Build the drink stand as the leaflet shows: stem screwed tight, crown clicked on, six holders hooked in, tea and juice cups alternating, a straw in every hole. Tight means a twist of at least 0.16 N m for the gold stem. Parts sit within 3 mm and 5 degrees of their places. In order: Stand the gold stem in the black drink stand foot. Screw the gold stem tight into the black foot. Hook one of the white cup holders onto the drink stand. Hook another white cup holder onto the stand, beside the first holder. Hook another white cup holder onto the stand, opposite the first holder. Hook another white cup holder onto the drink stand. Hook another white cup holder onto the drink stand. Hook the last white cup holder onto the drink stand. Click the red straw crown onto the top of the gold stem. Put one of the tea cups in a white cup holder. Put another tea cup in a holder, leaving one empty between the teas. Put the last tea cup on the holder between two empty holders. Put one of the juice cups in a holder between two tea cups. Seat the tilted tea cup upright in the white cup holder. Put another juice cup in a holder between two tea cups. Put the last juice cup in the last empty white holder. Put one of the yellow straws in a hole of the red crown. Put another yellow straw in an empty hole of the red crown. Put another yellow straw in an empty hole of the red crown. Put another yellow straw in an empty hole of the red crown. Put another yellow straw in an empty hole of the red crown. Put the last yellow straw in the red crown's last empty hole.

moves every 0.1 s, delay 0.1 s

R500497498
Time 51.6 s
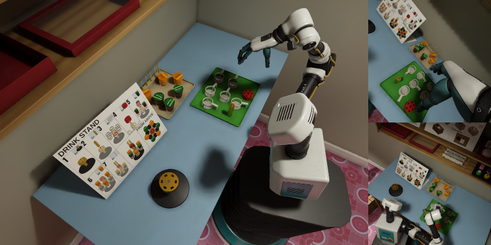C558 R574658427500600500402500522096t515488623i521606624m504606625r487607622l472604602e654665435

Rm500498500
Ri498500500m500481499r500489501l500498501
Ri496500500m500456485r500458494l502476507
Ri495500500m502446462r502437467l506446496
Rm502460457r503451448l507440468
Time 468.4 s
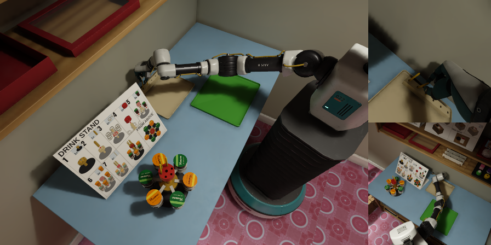C558 R443710450490599504408490538000t515535624i516557626m506544575r490540566l479539559e551674440

Rt500504500i500499499
Rt500501500i500499500
Rt501504499i501495499m500500499r500500499l500500499
Ri501492498m500500497r500500497l500500497
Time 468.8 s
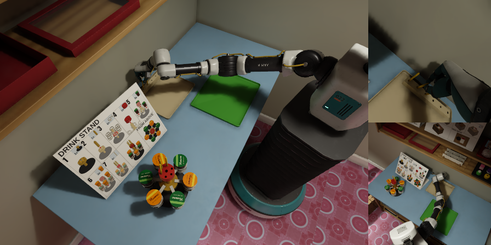C558 R443710450490599504408490538000t515538624i516556626m506544575r490540566l479539559e551674440

Rt500505498i501492497
Ri501495499m500500497r500500497l500500497
Rt500504499i500496499m500500497r500500497l500501498
Ri501496499m500500497l500501498
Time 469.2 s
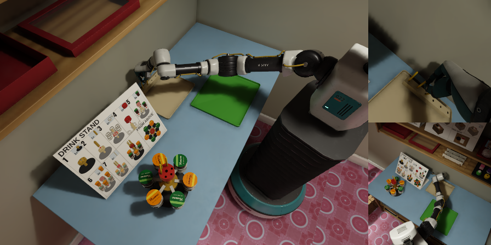C558 R443710450490599504408490538000t515539624i517551625m506544571r491540563l479539556e551674440

Rm500500497r500501498
Rt501505499i501496499m500500497l500501499
hold
Rt500502499i500498499m499500500
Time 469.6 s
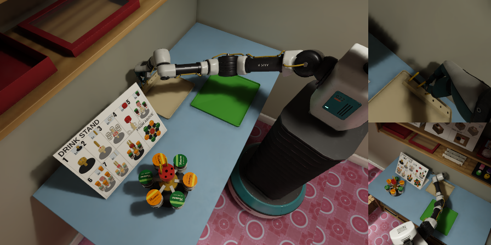C558 R443710450491599504408490538000t515540624i517551625m506544567r491541560l478540554e551674440

Rt500496500i499505500m500500504r500500502l500500502
Rt500491500i498514501m500500506r500499504l501497504
Rt500491500i498512500m500500506r499499504l501498504
Ri499508500m500499503r499500504
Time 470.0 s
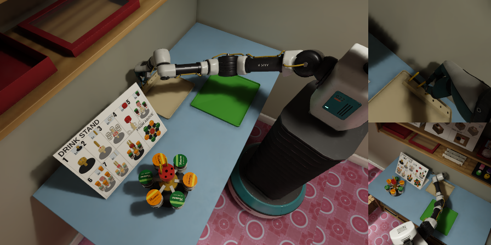C558 R443710450490599504408490538000t515536624i516556626m506544570r491540562l479540556e551674440

Rm500500502r500500502l500500502
Rr500500502
hold
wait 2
R501498499
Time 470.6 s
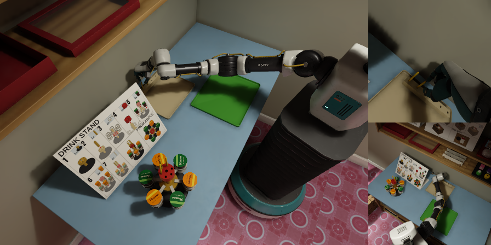C558 R443710450490599504408490538009t515530624i515564626m506544574r490540566l479539560e551674440

R499498497
hold
hold
hold
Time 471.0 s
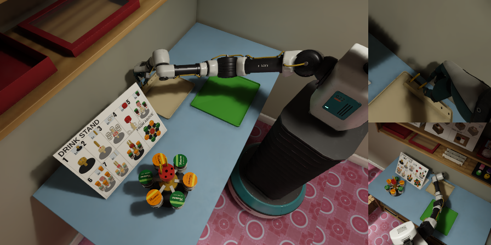C558 R442710449491599504408490538009t515530624i515564626m506544574r490540566l479539560e550675438

hold
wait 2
R501498497i500498499
R500498494t501505499i501494498m500500498r500501498l500501499
Rt500502500i500499500m500499500r500501500l500501500
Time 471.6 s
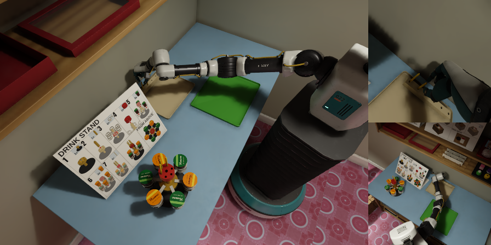C558 R442710449490599504408490538009t515530624i515563625m506544574r490540566l479539560e550675438

Rt500502500i500498500m500500499r500500499
Rt500502500i500497500m500500497r500500497l500500498
Rt500498500i500502500m500500501r500500501l500499500
Rt499499501i499503501m500500502
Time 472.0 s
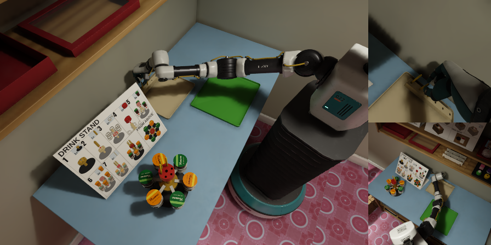C558 R441710448491599504408490538004t515533624i516559625m506544573r490540564l478540559e550675436

Rr500500502
hold
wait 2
Rt501507500i501494500
hold
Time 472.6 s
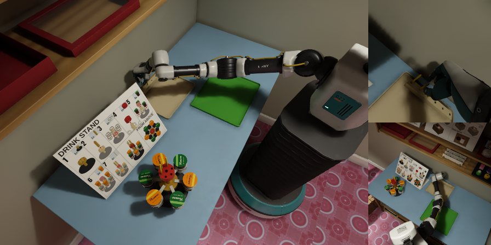C558 R441710448490599504408490538006t515532625i515563626m506544574r490540566l478539559e550675436

Rt500506500i501493500
Rt500506500i501494500
Rt500502499i501496499
Rt501506497i501494497m500500499r500500499l501501499
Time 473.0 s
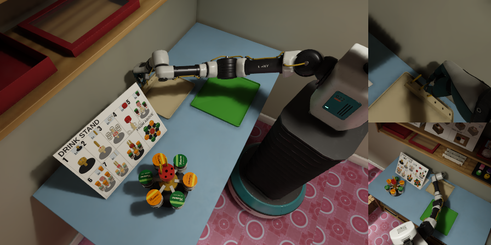C558 R441710448490599504408490538000t515538625i516557627m506544574r490540566l478539559e550675436

Rt501507497i501493497m500500497r500500497l501501498
Rt501508498l501500497
Rm500500497r500500497l500500497
Rm500500497r500500497
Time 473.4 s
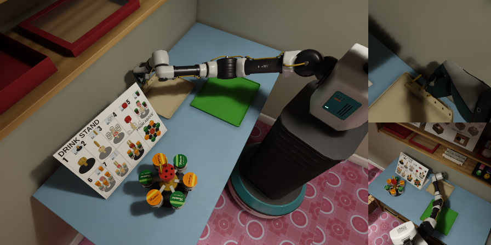C558 R441710448490599504408490538000t515539624i516555626m506544572r490540564l479539557e550675436

hold
R502497500i501493498m500500497r500501498l500501498
R502492499
R503486499
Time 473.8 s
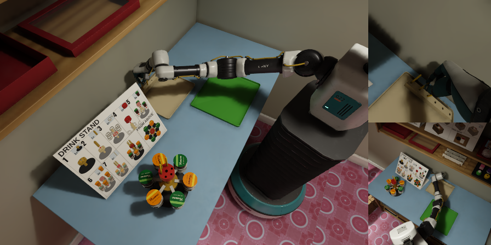C558 R441710448490599504408490538000t515539625i516556626m506544569r490540561l478540555e550675436

R503479498
R503474498
R503469498
R504465496
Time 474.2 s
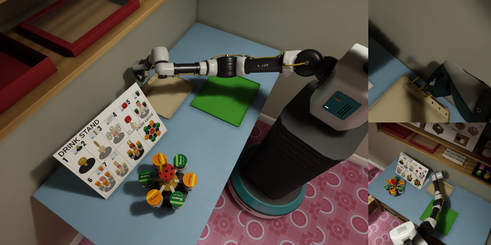C558 R441704447490599504408490538000t515539625i517555626m506544567r490541560l478540554e549673437

R510463487500501500500t503506498m500500499r500501499
R516461476500502500500
R522462466501503499500
R525462461501504499500
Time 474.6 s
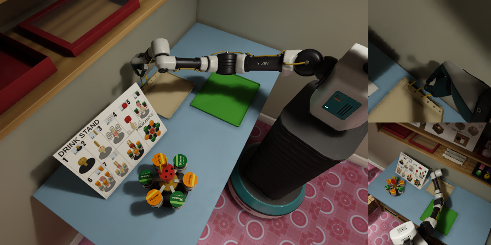C558 R444690442490599504409490539000t515539625i517555626m506544567r490542559l478540554e549670439

R526463457501504499500
R526464457501503499500
R526466456500502499500
R527468455500500499500
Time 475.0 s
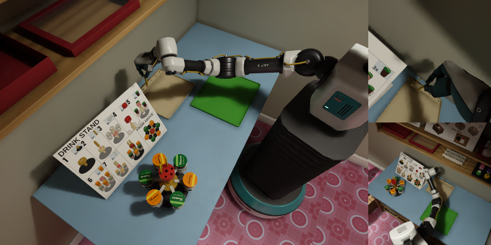C558 R454676427491599506411489543000t516539625i517555626m506544567r490542559l478540554e547672432

R528471454500497499500
R529475453500493500500
R530480451499489500500
R531484450498485500500
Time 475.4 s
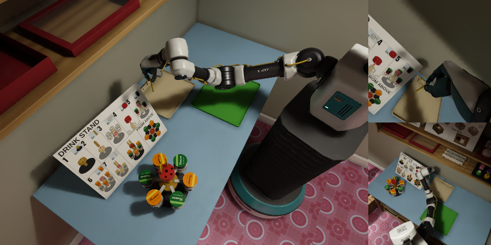C558 R464665409491599506409489540000t516539625i517555626m506544567r490542559l478540554e545674419

R530489452497482500500
R529493455497480500500
R526497458497479500500
R524499460497478500500
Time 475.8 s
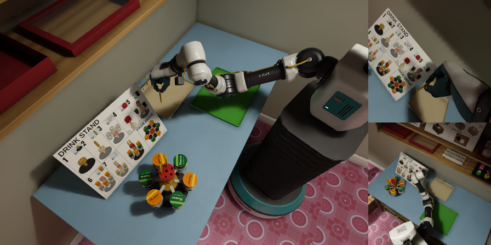C558 R475661390489599501402489519000t516539625i517555626m506544567r490542559l478540554e546678411

R523501461497478499500
R523500463497479499500
R523500462497479499500
R522499460497479499500
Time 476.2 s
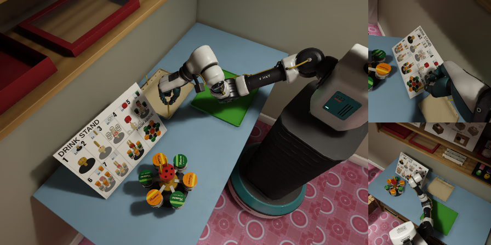C558 R484661374490599495401490491000t516539625i517555626m506544567r490542559l478540554e548682407

R520498456497479499500
R518496452498479499500
R513494447499481500500
R508491444499483500500
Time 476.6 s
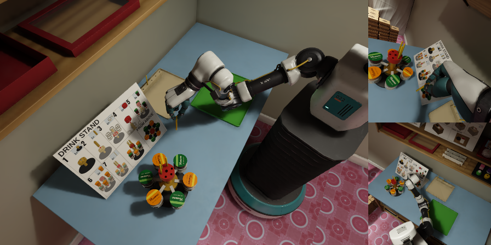C558 R492661357494599489408490463000t516539625i517555626m506544567r490542559l478540554e550684397

R501487442500486501500
R494484444502490502500
R488482444503493502500
R485482446503496503500
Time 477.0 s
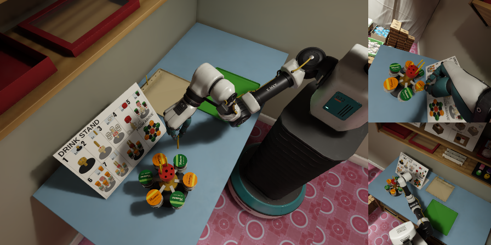C558 R492657334496599489417490445000t516539625i517555626m506544567r490542559l478540554e553677373

R484482450503498503500
R485486455503498503500
R488498466
R493511479501500502500
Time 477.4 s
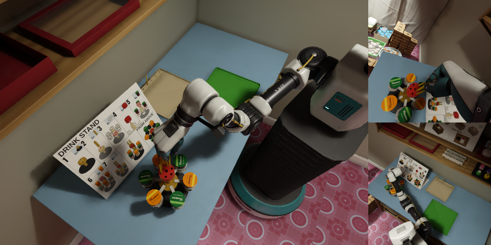C558 R486651314494600493420491440000t516539625i517555626m506544566r490542559l478540554e557662357

R496516492
R499511498
R501505500499500501500
hold
